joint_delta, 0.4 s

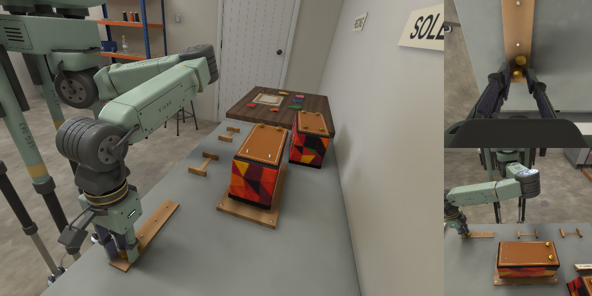R joints -17 104 96 116 80 79 -4, 556 -288 810, 0 0 -100, 100 -7 0, 29. Torso joints 618. Base. Camera 804 -490 1209, -23 84 -49, 95 30 6

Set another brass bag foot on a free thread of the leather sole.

R500499501499502499500484 B500500500
